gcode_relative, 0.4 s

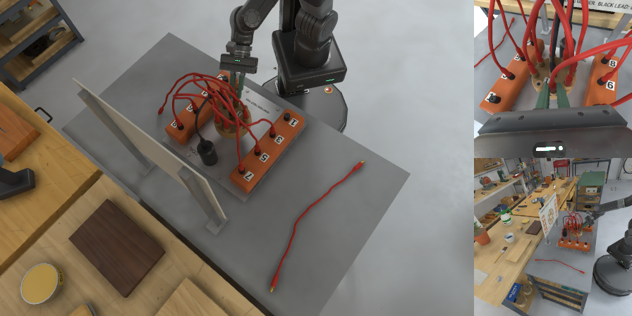R 348 -351 145, 66 -29 -69, -40 -91 0, 13. Base. Camera 970 -370 981, -43 -2 -90, 17 98 -10

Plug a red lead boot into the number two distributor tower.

G91 G1 X-0.3 Y0.4 Z-13.6 A0.0 B0.0 C0.0 S0.0
